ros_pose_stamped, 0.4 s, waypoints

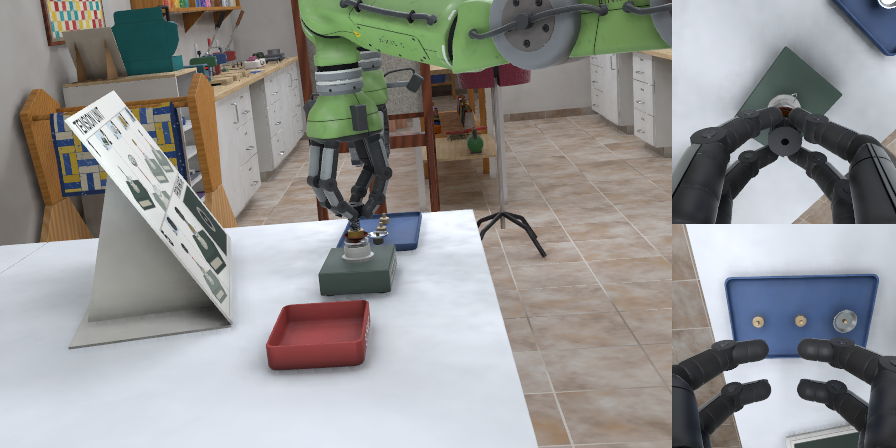R 499 -376 1020, 0 0 -100, 0 100 0, 20, tips 18 -18 130, 18 18 130, -18 18 130, -18 -19 131. L 503 -122 1012, 0 -1 -100, -81 -59 1, 5, tips 18 11 146, 18 -10 147, -18 -12 146, -18 11 147. Base. Camera 357 984 1262, 15 -96 -24, -99 -13 -10
right_pose: {position: {x: 0.4988, y: -0.3756, z: 1.0196}, orientation: {x: 0.000, y: -1.000, z: 0.000, w: 0.001}}
right_gripper: {position: 0.0204}
right_thumb: {thumb_x: 0.0184, thumb_y: -0.0184, thumb_z: 0.1305}
right_index: {index_x: 0.0184, index_y: 0.0180, index_z: 0.1303}
right_middle: {middle_x: -0.0184, middle_y: 0.0180, middle_z: 0.1303}
right_ring: {ring_x: -0.0184, ring_y: -0.0187, ring_z: 0.1308}
left_pose: {position: {x: 0.5029, y: -0.1217, z: 1.0120}, orientation: {x: 0.892, y: -0.451, z: -0.001, w: 0.003}}
left_gripper: {position: 0.0047}
left_thumb: {thumb_x: 0.0181, thumb_y: 0.0110, thumb_z: 0.1464}
left_index: {index_x: 0.0184, index_y: -0.0097, index_z: 0.1469}
left_middle: {middle_x: -0.0184, middle_y: -0.0117, middle_z: 0.1464}
left_ring: {ring_x: -0.0184, ring_y: 0.0108, ring_z: 0.1471}
base: {forward: 0.0000, left: 0.0000, turn_left: 0.000}

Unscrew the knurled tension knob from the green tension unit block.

right_pose: {position: {x: 0.4987, y: -0.3755, z: 1.0197}, orientation: {x: 0.000, y: -1.000, z: -0.001, w: 0.001}}
right_gripper: {position: 0.0205}
right_thumb: {thumb_x: 0.0184, thumb_y: -0.0183, thumb_z: 0.1305}
right_index: {index_x: 0.0184, index_y: 0.0174, index_z: 0.1304}
right_middle: {middle_x: -0.0184, middle_y: 0.0174, middle_z: 0.1304}
right_ring: {ring_x: -0.0184, ring_y: -0.0189, ring_z: 0.1302}
left_pose: {position: {x: 0.5027, y: -0.1216, z: 1.0117}, orientation: {x: 0.991, y: -0.133, z: 0.001, w: 0.001}}
left_gripper: {position: 0.0000}
left_thumb: {thumb_x: 0.0182, thumb_y: 0.0113, thumb_z: 0.1466}
left_index: {index_x: 0.0184, index_y: -0.0044, index_z: 0.1469}
left_middle: {middle_x: -0.0184, middle_y: -0.0058, middle_z: 0.1465}
left_ring: {ring_x: -0.0184, ring_y: 0.0047, ring_z: 0.1466}
base: {forward: -0.0002, left: -0.0002, turn_left: 0.000}
